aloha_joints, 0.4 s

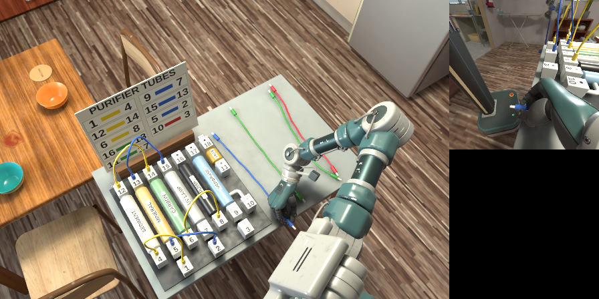R joints 15 98 -68 108 -34 55 98, 188 -319 815, -52 28 -81, 47 88 0, 1, tips 16 35 124, 16 58 125, 6 44 68, -10 42 61, -22 41 55. Torso joints 690. Base. Camera 132 190 2092, 25 -43 -87, -87 -49 -1
[0.267, 1.713, -1.188, 1.881, -0.587, 0.961, 1.708, 0.01, 0.016, 0.035, 0.124, 0.016, 0.058, 0.125, 0.006, 0.044, 0.068, -0.010, 0.042, 0.061, -0.022, 0.041, 0.055, 0.690, 0.000, 0.000, 0.000]

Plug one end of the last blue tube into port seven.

[0.265, 1.708, -1.190, 1.877, -0.588, 0.961, 1.704, 0.03, 0.016, 0.034, 0.125, 0.016, 0.060, 0.126, 0.006, 0.044, 0.067, -0.010, 0.042, 0.060, -0.021, 0.041, 0.055, 0.690, 0.000, 0.000, 0.000]
